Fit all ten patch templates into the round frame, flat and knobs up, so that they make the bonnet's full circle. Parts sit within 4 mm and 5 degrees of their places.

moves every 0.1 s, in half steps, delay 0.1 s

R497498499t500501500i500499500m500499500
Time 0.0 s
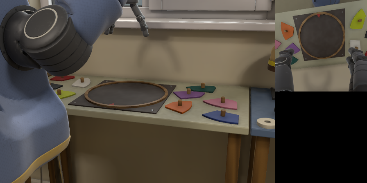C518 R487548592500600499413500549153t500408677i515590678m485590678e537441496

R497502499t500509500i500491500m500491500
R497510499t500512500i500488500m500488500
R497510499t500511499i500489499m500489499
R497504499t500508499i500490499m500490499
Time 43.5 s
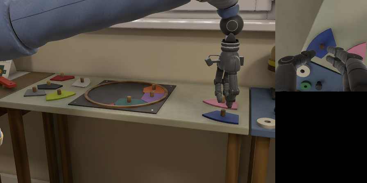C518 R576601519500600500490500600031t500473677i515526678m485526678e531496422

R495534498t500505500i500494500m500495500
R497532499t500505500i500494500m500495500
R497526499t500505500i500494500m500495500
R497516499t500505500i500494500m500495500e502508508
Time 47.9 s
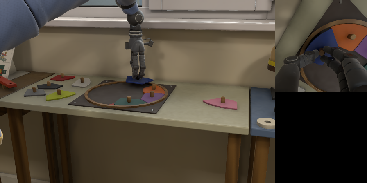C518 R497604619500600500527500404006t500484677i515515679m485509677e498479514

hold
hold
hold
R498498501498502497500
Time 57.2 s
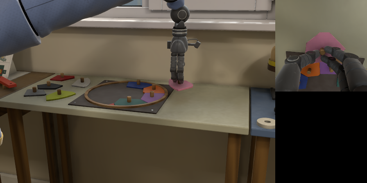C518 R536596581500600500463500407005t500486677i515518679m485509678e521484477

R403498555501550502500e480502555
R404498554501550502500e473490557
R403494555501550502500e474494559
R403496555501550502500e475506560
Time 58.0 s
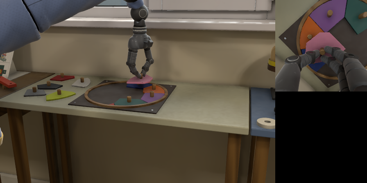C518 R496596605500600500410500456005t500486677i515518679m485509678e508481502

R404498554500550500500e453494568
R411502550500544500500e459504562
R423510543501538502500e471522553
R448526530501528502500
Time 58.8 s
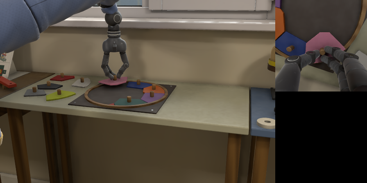C518 R472604619500600500400500499005t500486677i515518679m485509678e498486518

R497502499
hold
hold
R499498503500498500500
R498500505499498503500
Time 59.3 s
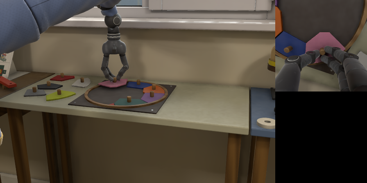C518 R471605619500600500400500499005t500486677i515518679m485509678e498487518

R498502504498498504500
R498506501497498502500
R498508501
R498510501
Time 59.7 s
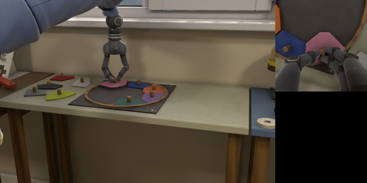C518 R472607620498600498400498497005t500486677i515518679m485509678e498488520

R500508500500502500500
R501504502500504500500
R501502506500504500500
R501502506500504500500
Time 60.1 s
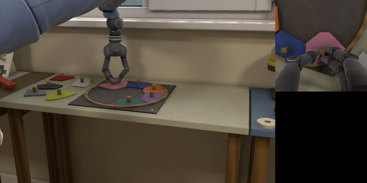C518 R472608620498600498400498499005t500486677i515518679m485509678e498489521

hold
R498500501
hold
hold
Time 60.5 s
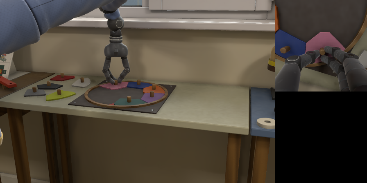C518 R473609621498600498400498500005t500486677i515518679m485509678e498490521

hold
R497500499t500501500i500497499
Rt500501500i500499500
Rt500498500i500502500m500502500
Rt500497500i500503500m500503500
Rt500496500i500504500m500505500
R497494499t500492500i500507500m500511501
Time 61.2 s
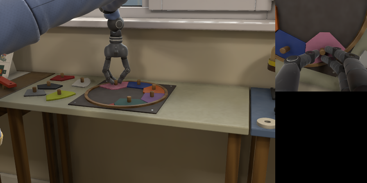C518 R473610621498600498400498500011t500483677i515521679m485512678e498490521

R497476499t500490499i500508499m500514500
R496456500i500504499m500511500
R482448505i500501500e483472507
R464452514t500498500i500499500
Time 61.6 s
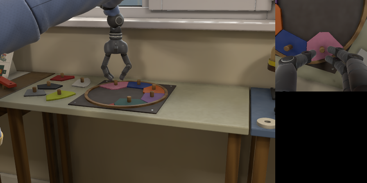C518 R472603621498600498400498500030t500473676i515527678m485525678e497486520

R435468528501498497500
R412486539501496497500
R397496545e435490560
R394498544502496499500e425476559
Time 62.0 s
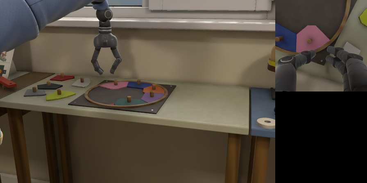C518 R455599629499600498400499499031t500473676i515526678m485526678e487483529

R394496544502496499500e427486558
R399496541502496499500e439502551
R414502535e448512546
R433504529503496501500
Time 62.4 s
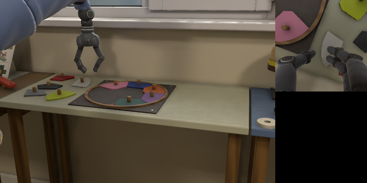C518 R435599637500600499400500496031t500473676i515526678m485526678e473481539

R455506518
R474508508
R489506501
hold
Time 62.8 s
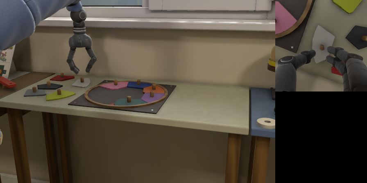C518 R429601640500600500400500495031t500473676i515526678m485526678e469482543

hold
hold
R498512501t500504500i500495500m500495500
R499526503
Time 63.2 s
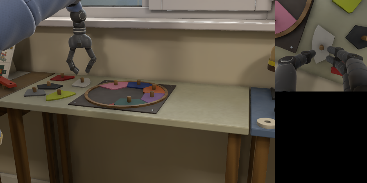C518 R429602640500600500400500495029t500473676i515525678m485525678e470483543

R499536503t500504500i500495500
R498536501t500504500i500495500m500495500
R497528499t500504500i500495500m500495500
R497516499t500504500i500495500m500495500
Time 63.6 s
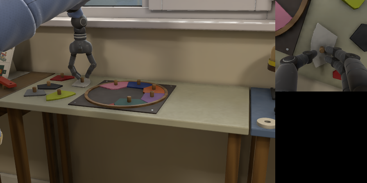C518 R429609640500600500400500495018t500479676i515519678m485519678e470488544

R497508499t500504500i500495500m500495500
R497506499t500504500i500495500m500495500
Rt500504500i500498500m500495500
Rt500499500i500500499m500495500
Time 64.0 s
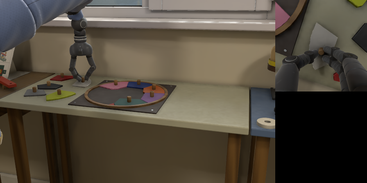C518 R429611640500600500400500495009t500482677i515515679m485513678e471489545

Rm500495500
Rm500495500
Rt500504499i500497499m500499499
Rt500505499i500496499
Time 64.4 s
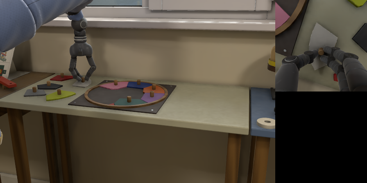C518 R429611640500600500400500495008t500481676i515516678m485508678e471489545

R497494499
R497474499i500496499
R498452497500498500500e491472496
R501438493499488498500t500502499
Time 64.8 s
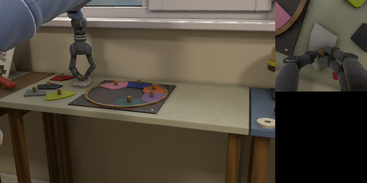C518 R429606640500600500400500494007t500483676i515516678m485509677e470486544

R506438485499474498500i500495499
R512454473500452500500
R519470461500434500500
R522484453500422500500e514456464
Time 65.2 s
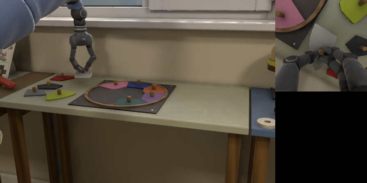C518 R432597635500600500407500463007t500483676i515515678m485509677e472476538

R522492453500416500500e513456465
R520496454500416500500e511460466
R520498454500416500500
R522498453499416498500
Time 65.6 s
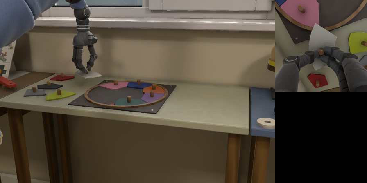C518 R437596625500600500445500416007t500483676i515515678m485509677e474466530

R522496453499416498500
R519498452500416500500
R522498453500418500500e504462466
R522498453500416500500e498460469
